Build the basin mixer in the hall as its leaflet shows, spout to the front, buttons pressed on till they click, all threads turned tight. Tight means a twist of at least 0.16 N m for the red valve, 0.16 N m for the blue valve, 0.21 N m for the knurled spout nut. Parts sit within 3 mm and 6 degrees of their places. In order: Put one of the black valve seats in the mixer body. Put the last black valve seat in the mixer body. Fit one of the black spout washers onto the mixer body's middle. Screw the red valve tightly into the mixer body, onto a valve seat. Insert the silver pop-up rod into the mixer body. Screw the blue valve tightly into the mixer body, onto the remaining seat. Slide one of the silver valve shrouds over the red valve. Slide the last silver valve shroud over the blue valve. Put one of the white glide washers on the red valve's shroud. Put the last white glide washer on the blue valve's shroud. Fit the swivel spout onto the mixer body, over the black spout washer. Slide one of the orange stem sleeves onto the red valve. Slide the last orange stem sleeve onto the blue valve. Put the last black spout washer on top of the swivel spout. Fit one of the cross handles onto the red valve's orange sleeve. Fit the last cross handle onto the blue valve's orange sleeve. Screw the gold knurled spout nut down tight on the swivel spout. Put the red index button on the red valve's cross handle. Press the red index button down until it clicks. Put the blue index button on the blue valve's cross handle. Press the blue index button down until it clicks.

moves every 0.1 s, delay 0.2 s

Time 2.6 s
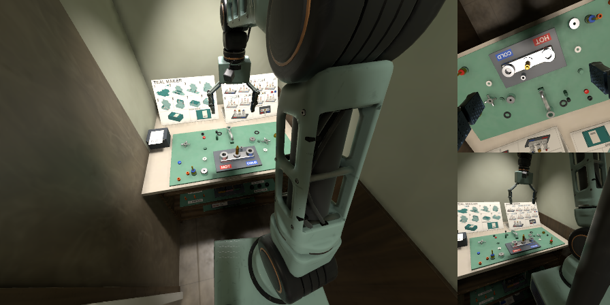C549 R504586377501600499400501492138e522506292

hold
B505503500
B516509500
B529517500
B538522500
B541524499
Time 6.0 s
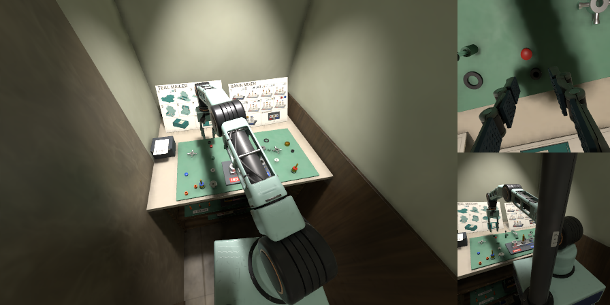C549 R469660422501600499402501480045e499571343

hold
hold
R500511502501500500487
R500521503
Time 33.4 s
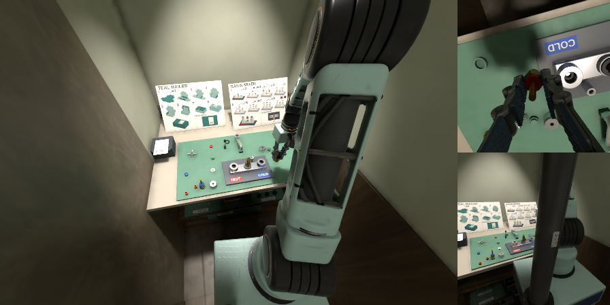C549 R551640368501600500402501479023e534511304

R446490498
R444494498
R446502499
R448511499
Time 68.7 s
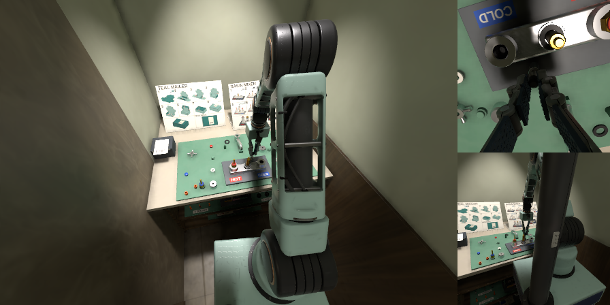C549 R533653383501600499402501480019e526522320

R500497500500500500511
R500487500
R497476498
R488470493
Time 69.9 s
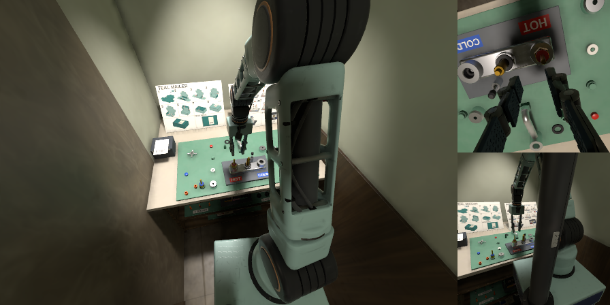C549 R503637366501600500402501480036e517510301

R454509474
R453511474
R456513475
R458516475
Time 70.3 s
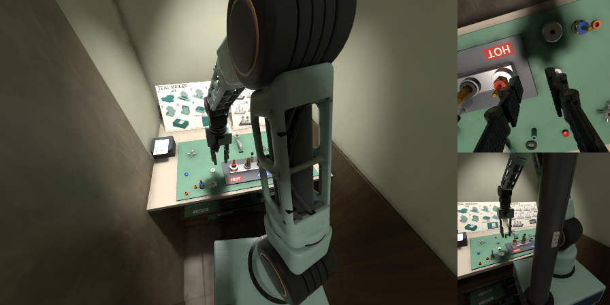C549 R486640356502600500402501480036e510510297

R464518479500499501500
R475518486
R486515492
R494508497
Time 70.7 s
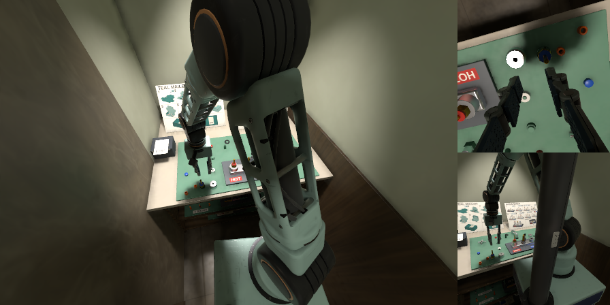C549 R469647347501600500402501479036e502513297

R498502499
hold
hold
R501511499
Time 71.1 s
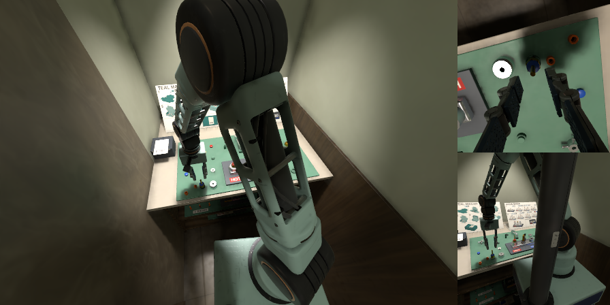C549 R467650345501600500402501479036e500514298

R501522498
R500531499
R500533500
R501527500
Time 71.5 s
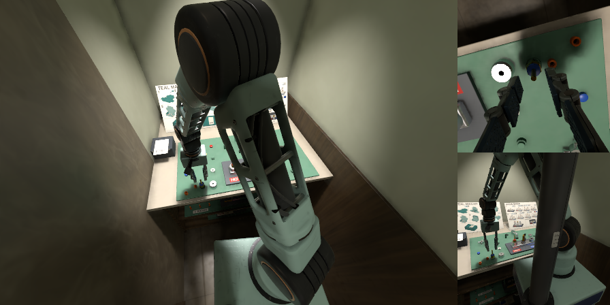C549 R467658345501600500402501479036e497517302

R501516500
R500507500
R500502500
hold
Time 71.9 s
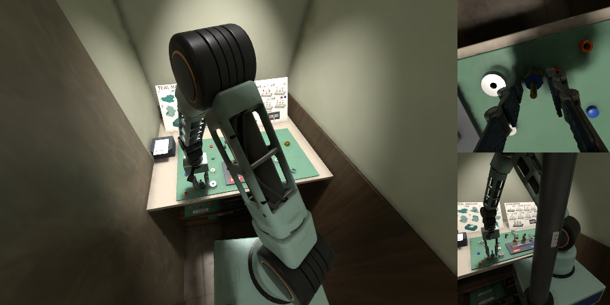C549 R467667344501600500402501479036e494522307

R500500500500500500476
R500500500
hold
hold
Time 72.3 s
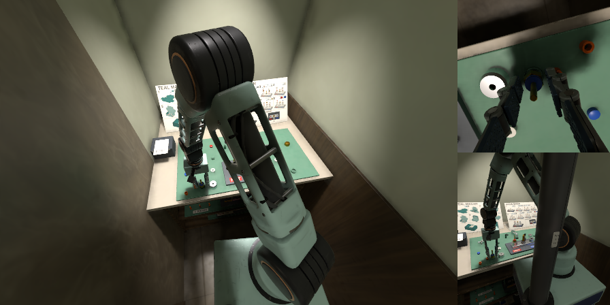C549 R467667344501600500402501479030e494522307

hold
hold
hold
hold
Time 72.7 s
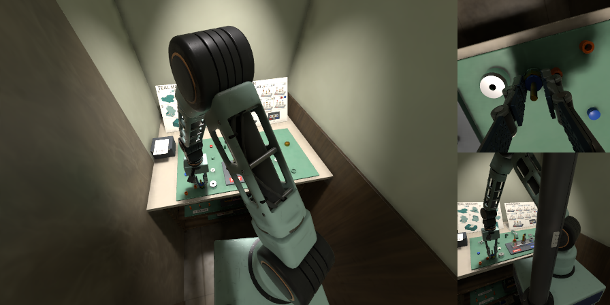C549 R467667344501600500402501479023e494522307

hold
hold
hold
R500488500
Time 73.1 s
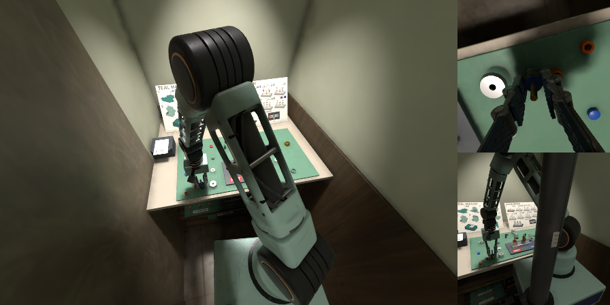C549 R467667344501600500402501479023e494522307

R502475501
R513467505
R525465509
R536465513
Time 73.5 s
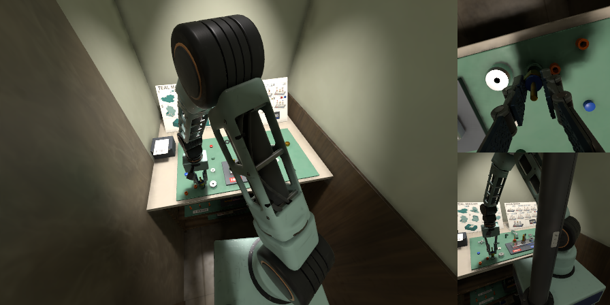C549 R469658345501600500402501479023e499517302

R542469515
R545473517
R547476518
R547479518
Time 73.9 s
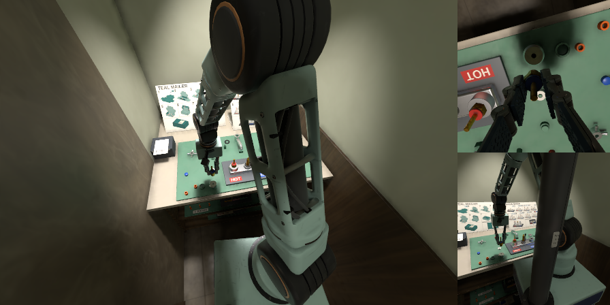C549 R486644352500600500402500479023e512510297

R548481519
R549484519
R551488519
R551492519500501499500
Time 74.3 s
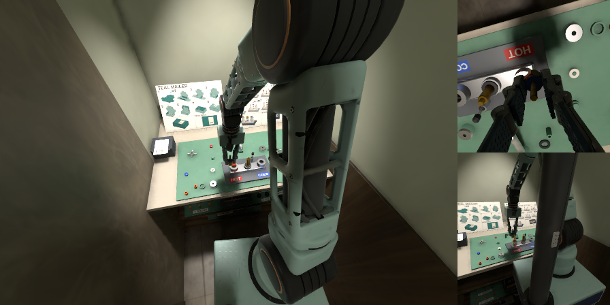C549 R510635361500600499402500479023e521507295

R552497520
R550505520
R548513518e510510522
R541525515e508514526
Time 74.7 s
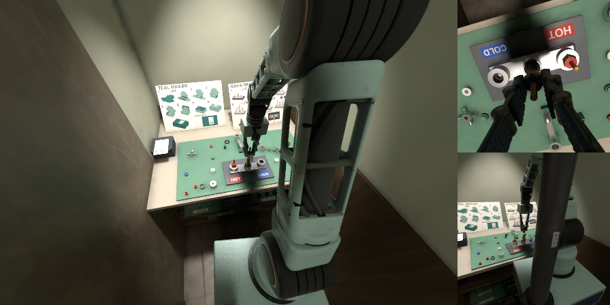C549 R532635369500600499402500480023e527509301

R529534511
R516532507
R506524503
R501512500
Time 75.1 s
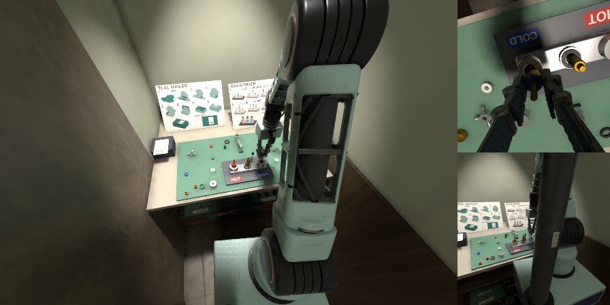C549 R543648373500600499402500480023e531516312

hold
hold
hold
R499500500
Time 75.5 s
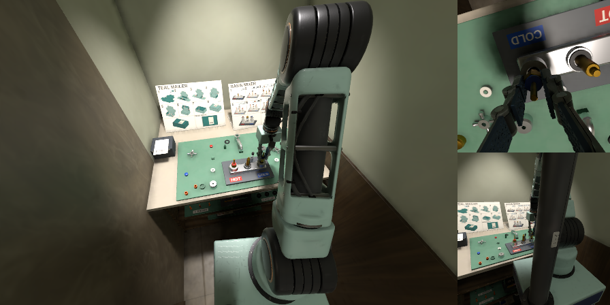C549 R544650373501600499402501480023e531517314

R500502500
R500504500
R500504500
R500504500
R500504500
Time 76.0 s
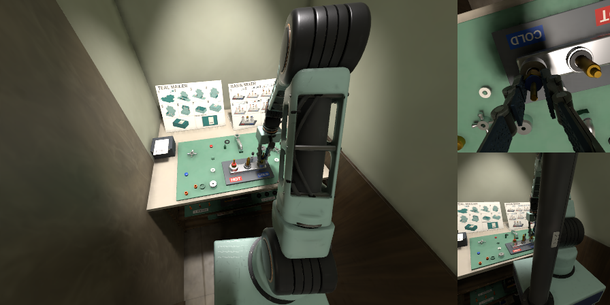C549 R543652373501600499402501480023e531517314

R500505500
R500505499
R500504499
R500502500
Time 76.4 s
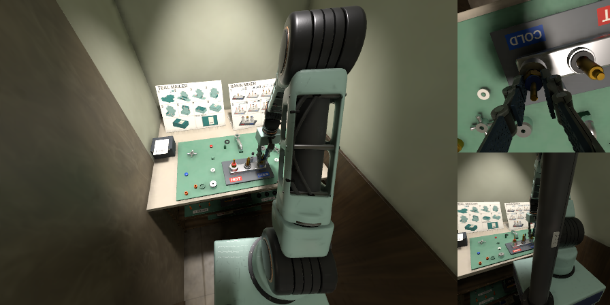C549 R543654373501600499402501480023e531518316

R500501500
hold
hold
R500501500500511500500
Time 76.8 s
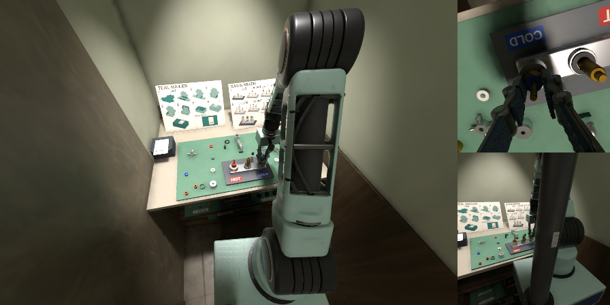C549 R543654373501600499402500480023e531519316

R500501500500524500500
R500501500500538500500
R500501500500548500500
R500501500500552500500
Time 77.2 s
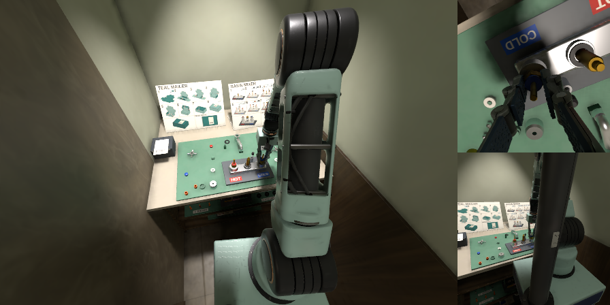C549 R544654373501600499402501522023e528519316

R499501500500554500500
R499501500500553500500
R499501500500553500500
R499501501501554500500
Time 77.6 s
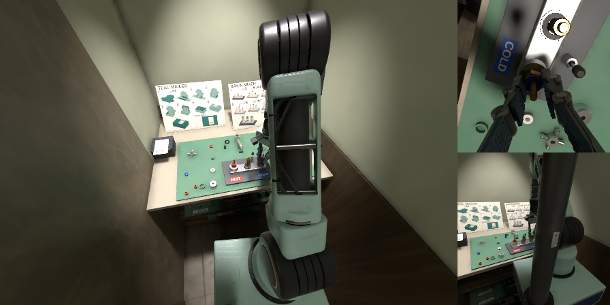C549 R544654373501600499448501586023e521520317

R499501501501553500500
R499501501501553500500e478508503
R499501501501554500500
R499501501501553500500
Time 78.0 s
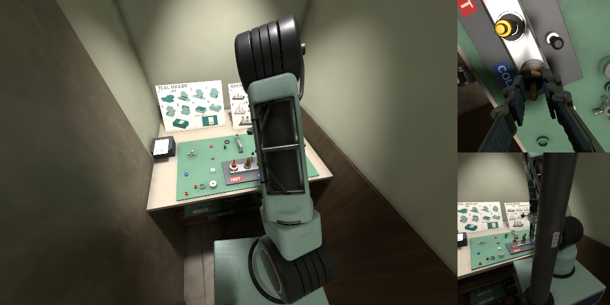C549 R544654373501600499516501599023e513523318

R499501501501553500500
R499501501501553500500
R499501501501553500500
R498501501500553500500
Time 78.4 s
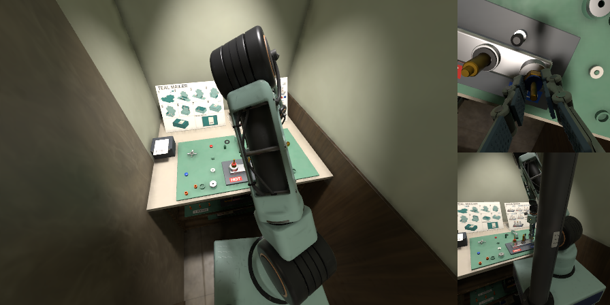C549 R544654373501600499582500557023e504527319

R498501501500552500500
R498501501501542500500
R498501501501531500510
R498501501500516500500
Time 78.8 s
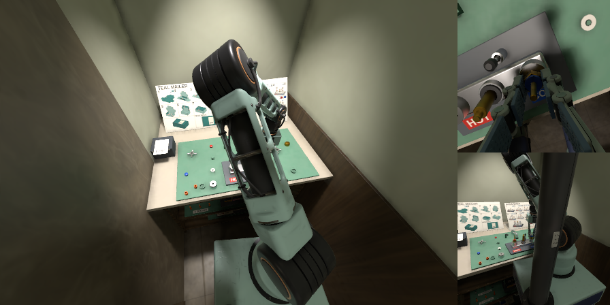C549 R544654373501600499598499482023e497531320

R499501501
hold
R501500500500497500500
R500500500500488500500
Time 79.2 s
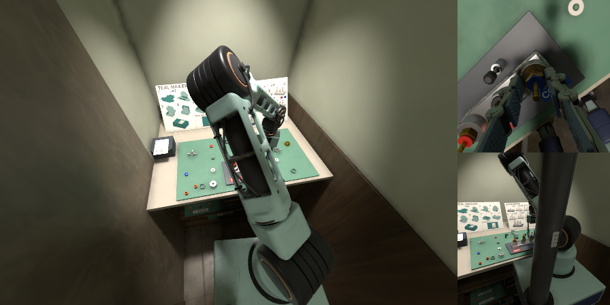C549 R543654374501600499596499473033e495533321

R500500500500476500500e506495499
R500500500500461500500
R500500500500451500500
R500499500500446500500
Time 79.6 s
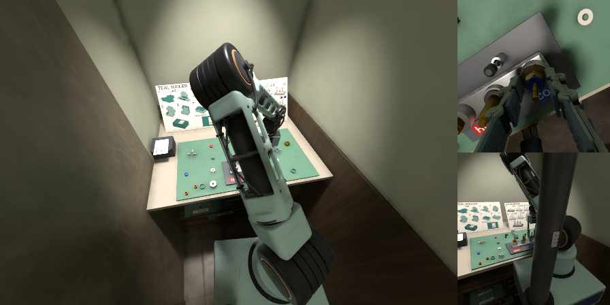C549 R544655373501600499600499508033e499531320

R500499500500444500500
R500500500500445500500
R501500500500444500500
R501500500500444500500
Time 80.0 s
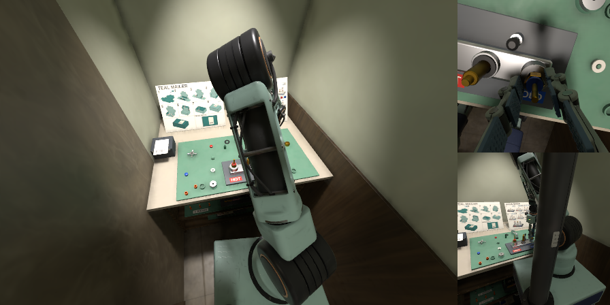C549 R543655374501600499562500578033e507525319

R500500499500445500500
R500500500500445500500
R500499500500445500500
R500500500500444500500
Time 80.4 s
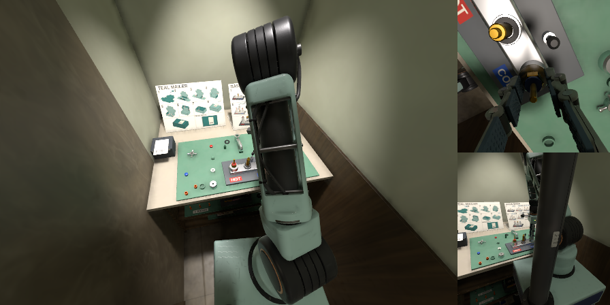C549 R543655374501600500472501596033e516522318

R500500499500445500500
R501500500499445500500
R501500500499445500500
R500500500500445500500
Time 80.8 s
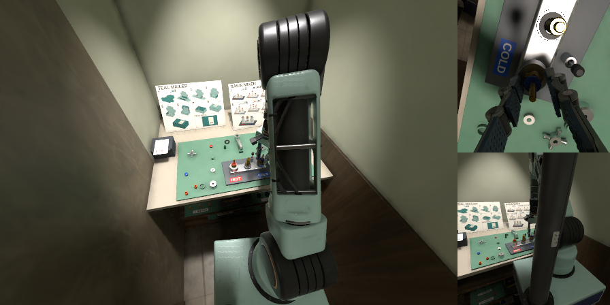C549 R544654374501600499410501543033e525520317

R500500499500446500500
R500500500500445500500
R500500500500445500500e514499499
R501500500500445500500
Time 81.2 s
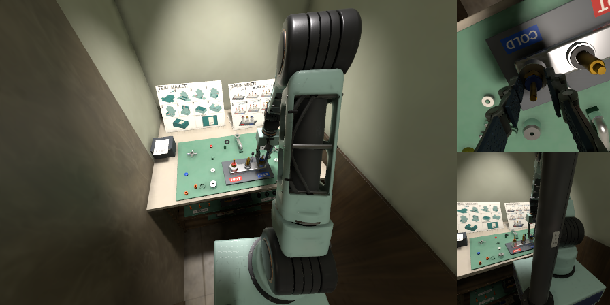C549 R543655373501600499404500473033e533519316

R500500500500445500500
R500500500499445500500
R500500500499445500500
R500500500500445500500
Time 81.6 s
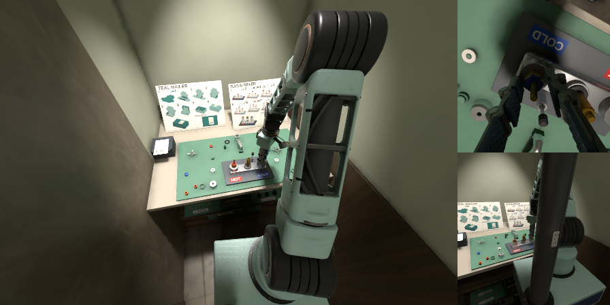C549 R543655374501600499466499406033e539519316

R501500500500445500500
R501500499500445500500
R500500500500446500500
R500500499499446500500
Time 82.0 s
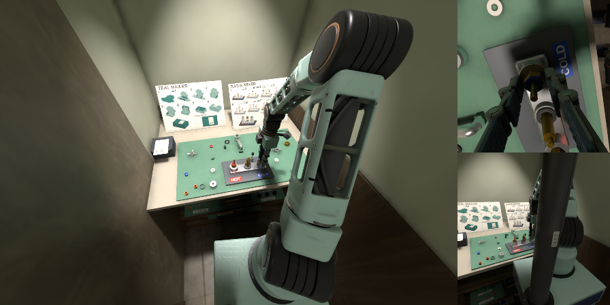C549 R544655374501600500538499408033e547519315

R500501500499447500500
R500500500500456501500
R500500500500468501500
R500500500500483500500
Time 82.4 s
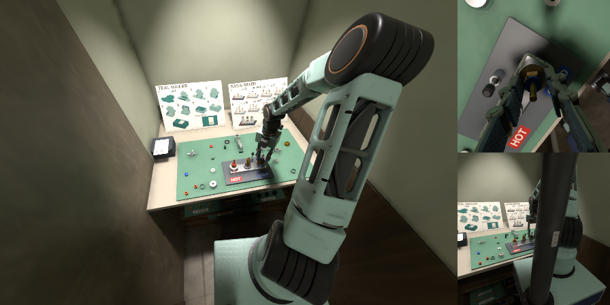C549 R543655374501600499591499459033e555521314

hold
R500500500
R500500500500500500479
hold
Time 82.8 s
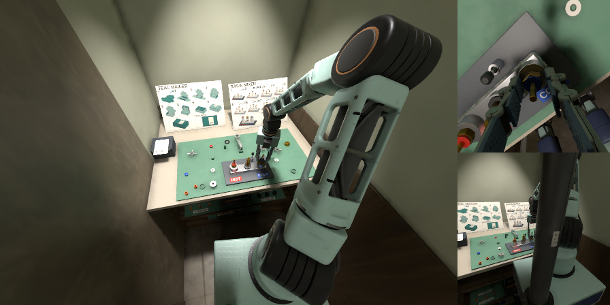C549 R543655374501600499596499473033e556521314

R500500500
R501500499500501500500
hold
hold
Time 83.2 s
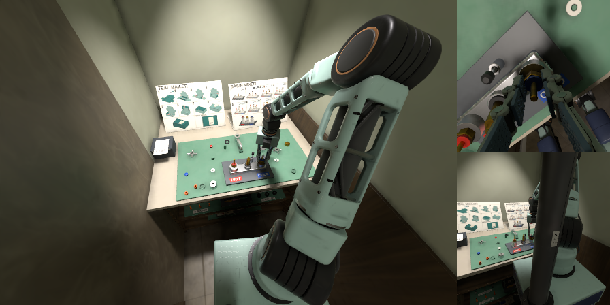C549 R543655374501600499596499473023e556521314

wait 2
R501500499500512500500
R501500499500525500500
R501500499500539500500
R501500500500550500500
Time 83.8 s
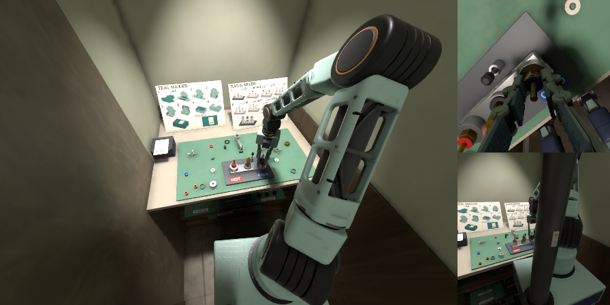C549 R543655374500600499590499457023e555521314

R501500500500556500500
R501500500501556500500
R500500500501557500500e477496501
R500500500500556500500
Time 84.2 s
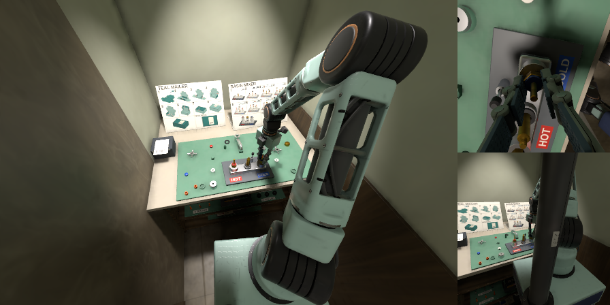C549 R543655374500600499533499406023e548519315

R500500500500555499500
R500500500500555499500
R500500500500556500500
R500500500500556500500
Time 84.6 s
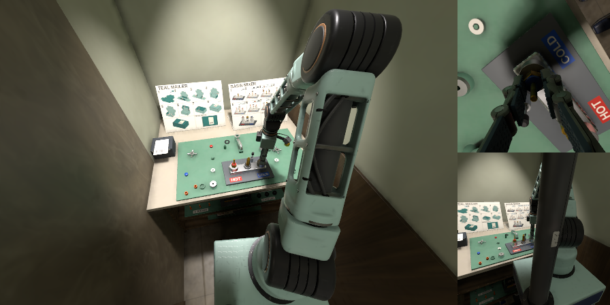C549 R543655373500600499452500412023e539519316

R500500501500555500500
R500500501500555500500
R500500501500555500500
R500500501500555500500
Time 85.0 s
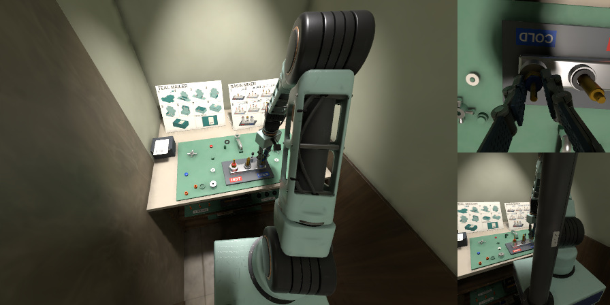C549 R543655373500600499403500478023e532519317

R500500501500555500500
R500500501500555500500
R499500501500556500500
R499500501500555500500
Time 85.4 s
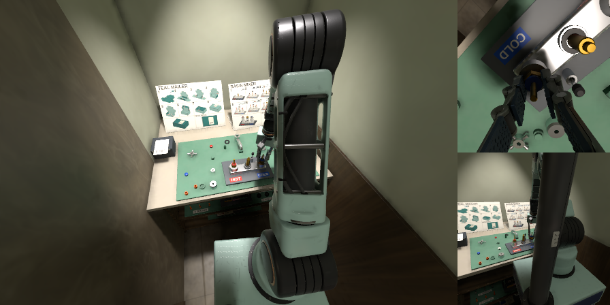C549 R544655373500600499418501558023e524520318

R499500501500555500500e478506502
R499500501501556500500
R499500501500556500500
R499500501500555500500
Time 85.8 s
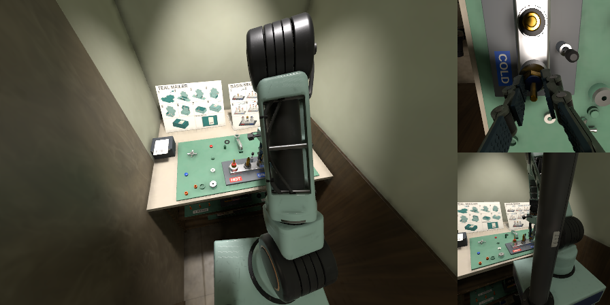C549 R544655373501600499488501599023e515522318

R499500501501555500500
R499500501500555500500
R499500501500555500500
R499500501500556500500
